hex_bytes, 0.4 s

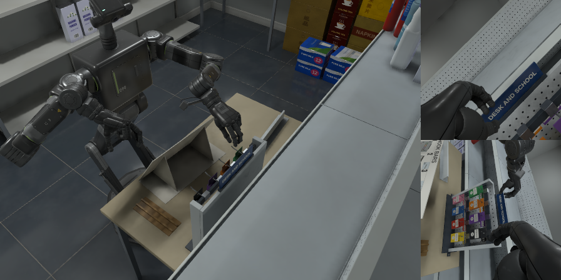R -284 802 761, 16 90 -40, 97 -6 24, 75, tips 15 2 124, 23 91 125, 7 91 125, -10 40 66, -21 39 60. L 74 846 828, 29 92 -25, -58 38 72, 21, tips 15 -40 124, 22 -78 125, 4 -73 125, -9 -33 67, -20 -34 61. Base. Camera 1279, 0 71 70, 100 0 0

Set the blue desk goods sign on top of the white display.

8038037FD800800800379800800800800800800800800800800800800800800800639B0E7AD9047898A1C93800800800800800800800800800800800800800800800800800800
